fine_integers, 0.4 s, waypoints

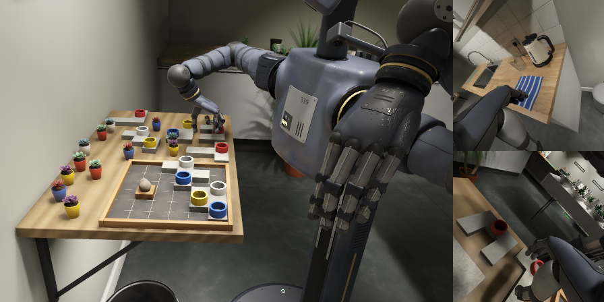R 218 -402 942, 2 0 -100, -100 5 -2, 60, tips 15 9 124, 23 84 125, 6 84 125, -10 41 66, -22 39 60. L 316 412 1190, 0 0 -100, -90 -44 0, 96, tips 15 12 123, 21 -106 124, 4 -106 125, -13 -107 122, -28 -104 102. Camera 591 691 1410, -35 -83 -43, -93 36 6
21794,-40208,94154,-21542,22721,-201,5960,1463,924,12404,2338,8375,12531,619,8393,12506,-1012,4052,6610,-2164,3889,5979,31629,41180,119009,-26675,16574,-31,9600,1508,1198,12309,2108,-10567,12423,400,-10621,12529,-1253,-10689,12155,-2814,-10438,10221

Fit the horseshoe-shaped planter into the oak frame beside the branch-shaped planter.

12985,-50463,92797,-18203,25601,6,6028,1459,957,12404,2336,8378,12528,624,8410,12508,-1015,4051,6611,-2138,3892,5993,31631,41198,119041,-26668,16566,-39,9600,1508,1197,12309,2108,-10567,12423,400,-10621,12530,-1253,-10689,12155,-2814,-10438,10221
